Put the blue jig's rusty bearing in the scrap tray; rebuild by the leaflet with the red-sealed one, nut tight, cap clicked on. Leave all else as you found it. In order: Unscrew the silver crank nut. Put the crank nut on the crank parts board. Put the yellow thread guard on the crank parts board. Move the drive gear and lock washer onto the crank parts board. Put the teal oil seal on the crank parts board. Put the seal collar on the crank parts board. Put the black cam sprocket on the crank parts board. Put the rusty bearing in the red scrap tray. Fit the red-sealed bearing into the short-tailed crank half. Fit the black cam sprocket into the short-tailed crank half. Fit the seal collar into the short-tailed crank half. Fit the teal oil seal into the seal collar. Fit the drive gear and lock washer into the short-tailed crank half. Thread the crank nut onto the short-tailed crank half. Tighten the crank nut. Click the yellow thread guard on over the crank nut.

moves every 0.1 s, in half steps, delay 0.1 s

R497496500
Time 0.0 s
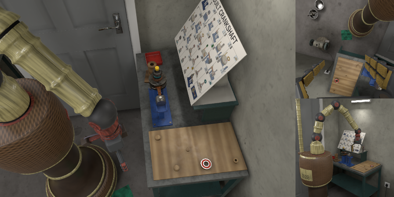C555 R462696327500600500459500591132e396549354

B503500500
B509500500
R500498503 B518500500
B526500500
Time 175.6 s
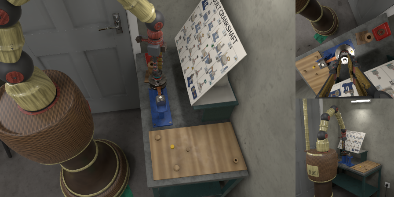C555 R498708442500600500539500592021e433561414

R497498497500614500500
R497498497500616500500
R499498498500616500500
R499498498497614500500
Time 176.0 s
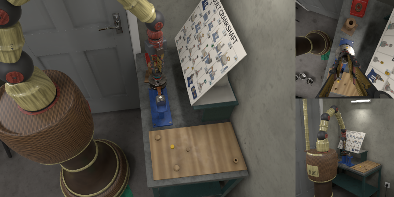C555 R498708442500600500594500534021e433561414

R499498498497614500500
R499498498499616498500
R499498498500616500500
R499498498500608500500
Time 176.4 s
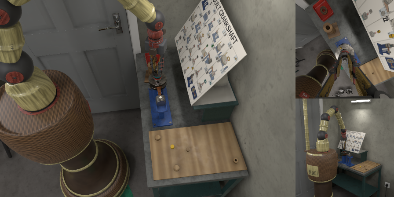C555 R498708442500600500589500454021e433561415

R499498498499568498500
R499498498499526498500
hold
hold
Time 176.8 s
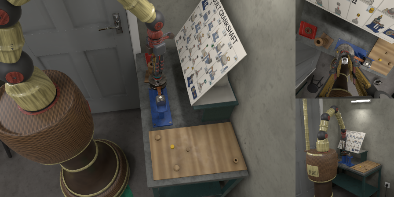C555 R498708442500600500555500416021e433561415

R499498498500500500510
hold
hold
hold
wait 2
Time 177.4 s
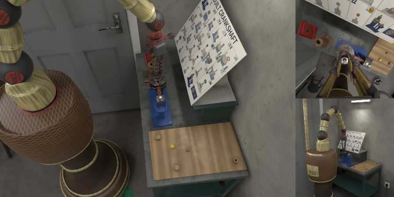C555 R498709443500600500555500416025e433561415

hold
hold
R499496496500494500500
R499496496500456500500
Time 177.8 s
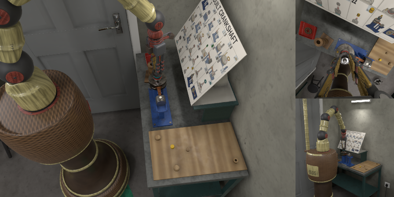C555 R498709443500600500555500416031e433561415

R499494496502414499500
R499494498503392500500
R497496497501388502500
R497498497501388502500
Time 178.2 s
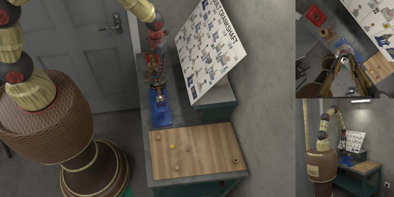C555 R498708442500600500588500453031e433561414

R499498498500388500500
R499496498502388499500
R499496498503388500500
R499496496501388502500
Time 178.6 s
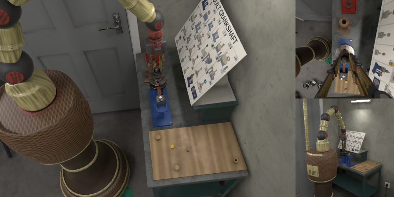C555 R498708443500600500591500541031e433561414

R499498496500388500500
R499498498500388500500
R497498497501388502500
R497496497501388502500
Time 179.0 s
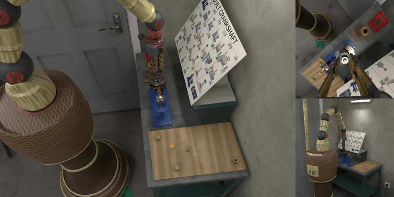C555 R498708442500600500543500590031e433561415

R499496496503388500500
R499496498502388499500
R499498498500388500500
R499498498500388500500
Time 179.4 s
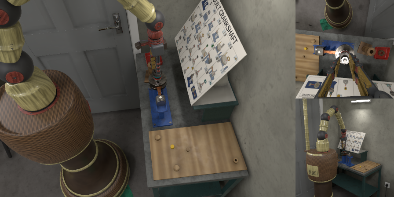C555 R498708442500600500465500594031e433561414

R500498497501388502500
R499496496501388502500
R497496497503388500500
R497496497502388499500
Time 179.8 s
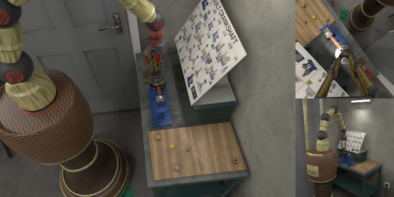C555 R498708442499600500408500540031e433561415

R497496497502388499500
R499496498500388500500
R499498498501388502500
R499498498501388502500
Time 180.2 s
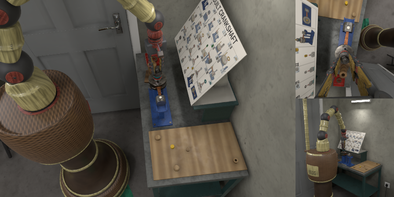C555 R498708442500600500408500461031e433561414

R500498497502396499500
R500496497502432499500
R497496497
hold
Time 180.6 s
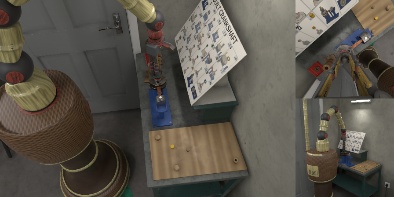C555 R498708443500600500453500412031e433561414

hold
R499498498500500500486
hold
hold
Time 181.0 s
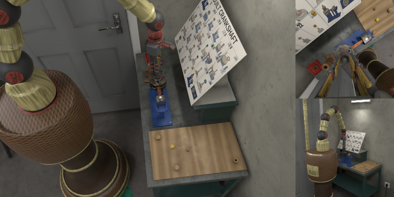C555 R498708443500600500455500411031e433561415

hold
hold
hold
hold
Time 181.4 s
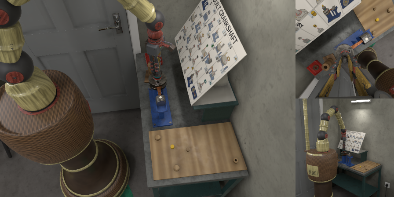C555 R498708443500600500455500411022e433561414

R497496497500500500494
R497496497500508500500
R497496497500546500500
R497496497500586500500
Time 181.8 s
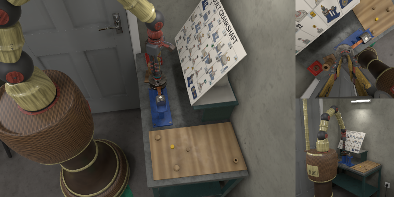C555 R498708443500600500444500417021e433561414

R497496497500606500500
R499496496498610501500
R500496497498612501500
R497496497497612500500
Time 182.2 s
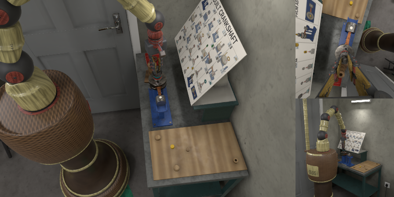C555 R498708443500600500404500471021e433561414

R497496497499612498500
R497496497499612498500
R499496496500614500500
R500496497498612501500
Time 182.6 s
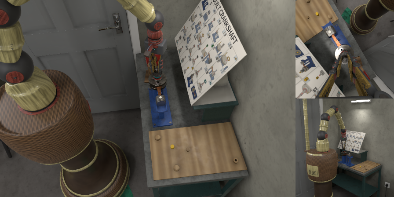C555 R498708443500600500418500558021e433561414

R499496496498612501500
R497496497499612498500
R497496497499612498500
R497496497499612498500
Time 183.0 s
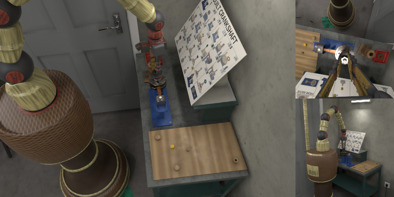C555 R498709443500600500475500597021e433561414

R499496496498612501500
R497496497498612501500
R497496497497612500500
R497496497499612498500
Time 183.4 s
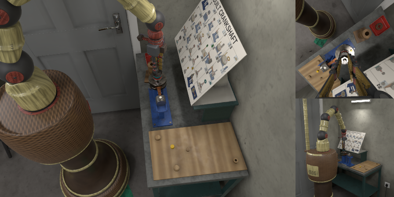C555 R498709442500600500561500580021e433561414

R497496497499612498500
R497496497500614500500
R499496498498614501500
R499496498498612501500
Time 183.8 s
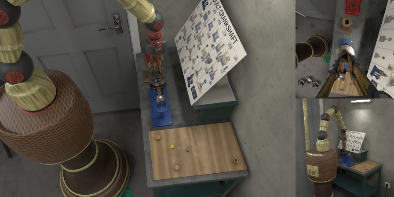C555 R498709442500600500598500521021e433561414

R499496498497612500500
R497496497499612498500
R497496497499612498500
R499496498500604500500
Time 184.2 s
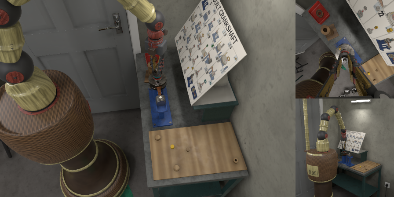C555 R498709442500600500583500444021e433561415

R500496497500568500500
hold
hold
R499496498499500498500
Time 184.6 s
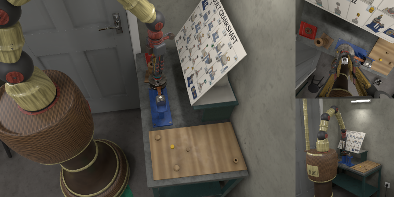C555 R498709442499600500555501416021e433561414

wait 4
R497496497
hold
R497494497
hold
Re518500506
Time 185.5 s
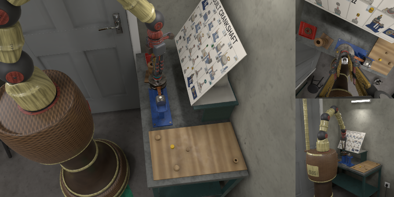C555 R498709443500600500554500416021e433561414

hold
R499494496500500500510
hold
hold
hold
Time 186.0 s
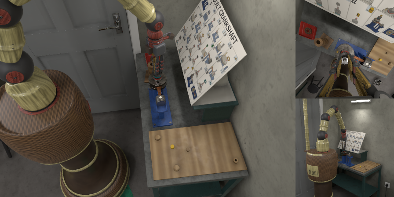C555 R498709442500600500554500416021e433561415

hold
R499496498
hold
hold
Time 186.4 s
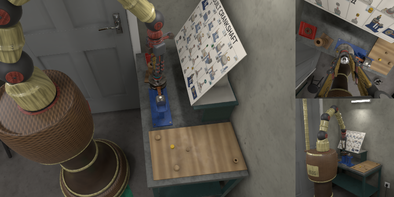C555 R498708442500600500554500416031e433560415

R499498498500476500500
R497496497501434502500
R497496497501400502500
R499496496502390499500
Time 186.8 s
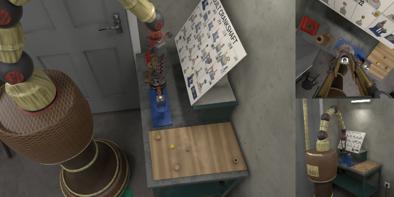C555 R498708443500600500571500429031e433561415

R500498497502388499500
R497498497501388502500
R497498497501388502500
R499496498501388502500
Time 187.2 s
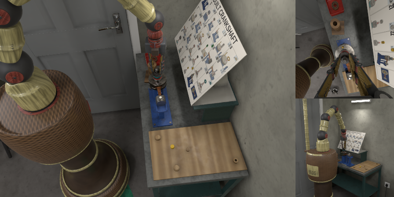C555 R498708442500600500600500501032e433561415

R500496497502388499500
R500496497502388499500
R497496497501388502500
R497496497501388502500
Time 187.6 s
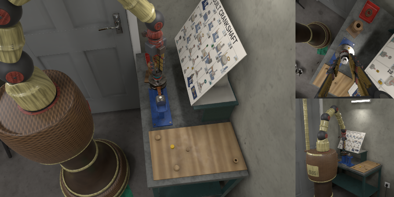C555 R498708442500600500561500579031e433561415

R499498498500388500500
R500498497502388499500
R499496498501388502500
R497496497501388502500
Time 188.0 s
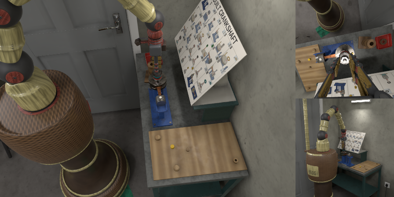C555 R498708443500600500495500600032e433561415

R497496497500388500500
R499498496502388499500
R499496498503388500500
R499496498501388502500
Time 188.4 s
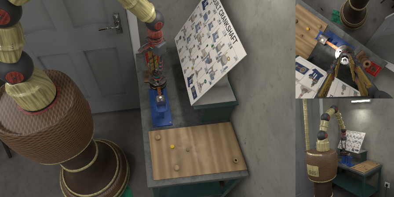C555 R498708442500600500424500565031e433561415

R500496497500388500500
R500498497502388499500
R497498497503388500500
R497496497501388502500
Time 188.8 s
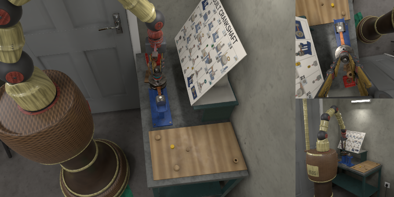C555 R498708442500600500400500491031e433561415

R499496498500388500500
R499496498502388499500
R499498498502412499500
R499496496500454500500
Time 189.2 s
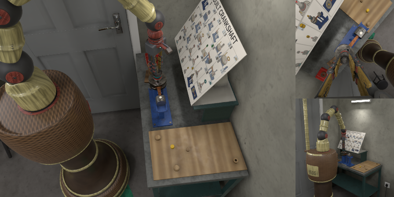C555 R498708443500600500438500422032e433561415

hold
hold
R499498498
hold
hold
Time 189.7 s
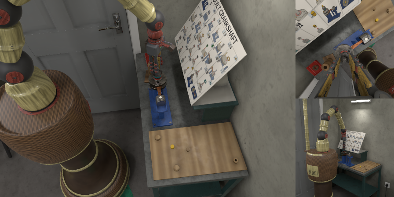C555 R498709442500600500455499411031e433561415

hold
R497498497
hold
hold
hold
R499496498500500500486
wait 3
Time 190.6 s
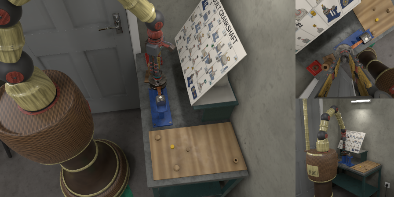C555 R498709443500600499455499411031e433561415

hold
hold
hold
hold
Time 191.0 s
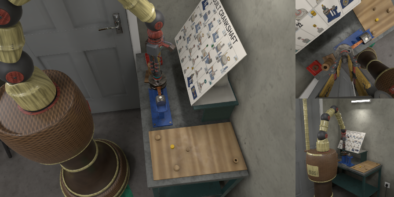C555 R498709443500600499455499411022e433561415

R499498496502524499494
R499498496500566500500
R499498496500600500500
R499498496500612500500
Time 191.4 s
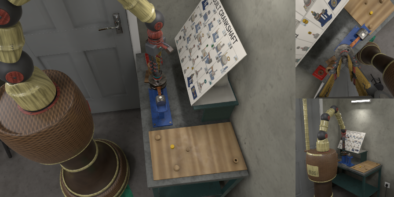C555 R498709443500600500430500428021e433561415

R497498497499612498500
R497498497497612500500
R499498496498612501500
R499498496500612500500
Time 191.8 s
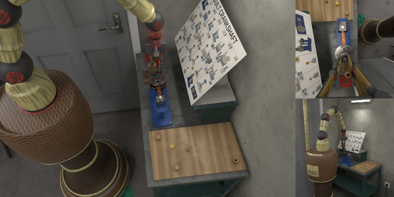C555 R498709443500600500400500501021e433561415

R497498497500612500500
R497498497499612498500
R497498497498612501500
R497498497498612501500
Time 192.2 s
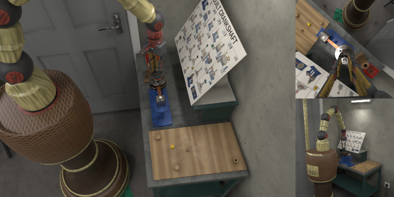C555 R498709443500600500431500573021e433561415

R497498497498612501500
R497498497499612498500
R497498497499612498500
R497498497497612500500
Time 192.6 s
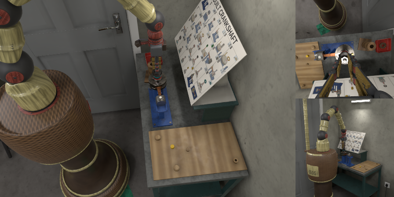C555 R498709443500600500505500600021e433561415

R497498497498612501500
R497498497498612501500
R497498497500612500500
R497498497499612498500
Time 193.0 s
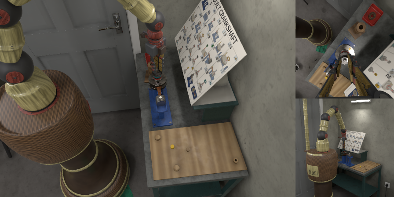C555 R498709442500600500575500566021e433561415

R497498497497614500500
R497498497498612501500
R499498498500612500500
R497498497499612498500
